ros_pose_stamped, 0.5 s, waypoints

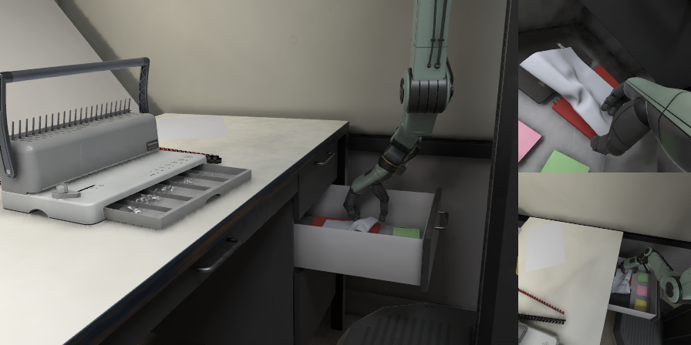R 254 -315 48, -11 -8 -99, 99 6 -11, 58, tips 19 18 148, 27 95 150, 5 95 150, -16 95 145. Camera -13 1172 619, 37 -89 -27, -92 -38 -3
pose: {position: {x: 0.2543, y: -0.3148, z: 0.0476}, orientation: {x: -0.681, y: -0.729, z: 0.065, w: 0.012}}
gripper: {position: 0.0580}
thumb: {thumb_x: 0.0194, thumb_y: 0.0179, thumb_z: 0.1484}
index: {index_x: 0.0271, index_y: 0.0948, index_z: 0.1499}
middle: {middle_x: 0.0054, middle_y: 0.0951, middle_z: 0.1499}
ring: {ring_x: -0.0163, ring_y: 0.0952, ring_z: 0.1455}

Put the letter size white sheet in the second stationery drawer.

pose: {position: {x: 0.2540, y: -0.3138, z: 0.0363}, orientation: {x: -0.681, y: -0.729, z: 0.064, w: 0.010}}
gripper: {position: 0.0582}
thumb: {thumb_x: 0.0195, thumb_y: 0.0176, thumb_z: 0.1484}
index: {index_x: 0.0271, index_y: 0.0950, index_z: 0.1499}
middle: {middle_x: 0.0055, middle_y: 0.0952, middle_z: 0.1498}
ring: {ring_x: -0.0163, ring_y: 0.0954, ring_z: 0.1455}
